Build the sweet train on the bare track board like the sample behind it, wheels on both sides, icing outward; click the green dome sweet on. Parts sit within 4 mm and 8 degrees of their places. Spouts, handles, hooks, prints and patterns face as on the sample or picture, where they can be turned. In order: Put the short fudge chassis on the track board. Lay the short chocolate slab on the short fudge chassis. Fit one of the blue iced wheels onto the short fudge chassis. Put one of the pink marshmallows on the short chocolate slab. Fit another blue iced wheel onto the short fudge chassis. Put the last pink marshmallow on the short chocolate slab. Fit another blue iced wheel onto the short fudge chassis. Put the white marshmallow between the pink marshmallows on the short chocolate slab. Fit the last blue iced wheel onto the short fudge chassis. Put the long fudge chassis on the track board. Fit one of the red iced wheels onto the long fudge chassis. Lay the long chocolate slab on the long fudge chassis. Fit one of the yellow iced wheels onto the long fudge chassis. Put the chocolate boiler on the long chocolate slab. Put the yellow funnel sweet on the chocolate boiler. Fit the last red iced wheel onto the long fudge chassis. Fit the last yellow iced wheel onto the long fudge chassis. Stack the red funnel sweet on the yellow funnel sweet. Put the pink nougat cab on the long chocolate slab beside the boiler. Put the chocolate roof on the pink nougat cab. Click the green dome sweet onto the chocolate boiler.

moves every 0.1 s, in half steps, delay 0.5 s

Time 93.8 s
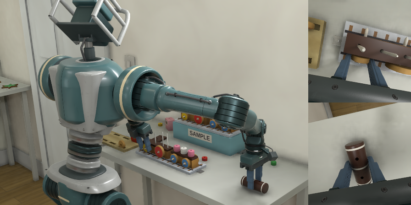C517 R580687600500600500428500431037e549598540 L481684688520596518568500426039e419626733

R411460589500502500500e534506548 L493450496
R411462592e540506564 L492424497500500500497
R411464592e544502579 L497404508
R409466590 L503396527500500500497
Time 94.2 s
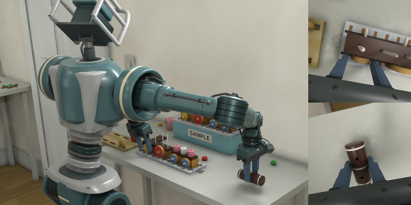C517 R575678605500600500428500431037e550597541 L481683688520596518568500426050e419625733

R408464592 L512414557
R409464593500502500500 L517446585500500503497e457450521
R409464593 L522482611
R409464593501502501500 L526506621499500501497
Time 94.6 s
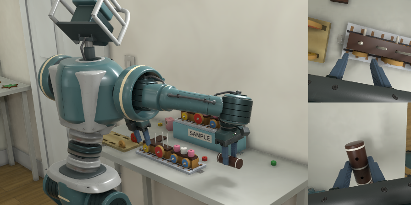C517 R556670624500600500427500431037e557598553 L480671687520596518568499426047e420619735

R409464590 L525522624499500501500
R411464592e491488637 L524524625499500501497
R409464593e478484638 L524524625
R409464593e466482636 L524524625
